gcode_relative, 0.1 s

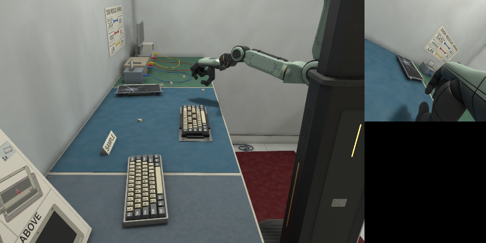R 452 430 102, 27 32 -91, 55 72 42, 10, tips 22 35 129, 23 77 131, 8 52 89, -13 48 80. Base. Camera -941 527 505, 91 -1 -41, -1 -100 0

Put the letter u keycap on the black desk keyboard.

G91 G1 X19.3 Y-4.8 Z-1.9 A-2.0 B-0.9 C2.3 S10.3
